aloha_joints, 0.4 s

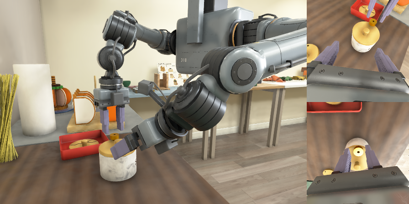R joints 102 -8 -114 61 -72 22 73, 545 54 121, 0 0 -100, -100 5 0, 39. L joints 83 56 -99 85 -36 37 -130, 571 209 125, 12 -80 -59, -99 -15 -1, 94. Torso joints 452. Base. Camera 814 578 324, -62 -76 -21, -77 64 0
[1.452, 0.978, -1.729, 1.490, -0.636, 0.654, -2.265, 1.00, 1.773, -0.141, -1.992, 1.070, -1.263, 0.385, 1.275, 0.41, 0.452, 0.000, 0.000, 0.000]

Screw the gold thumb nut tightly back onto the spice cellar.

[1.468, 0.991, -1.723, 1.518, -0.656, 0.607, -2.227, 1.00, 1.873, 0.099, -1.922, 1.489, -1.159, 0.180, 1.455, 0.84, 0.453, 0.000, 0.000, 0.000]
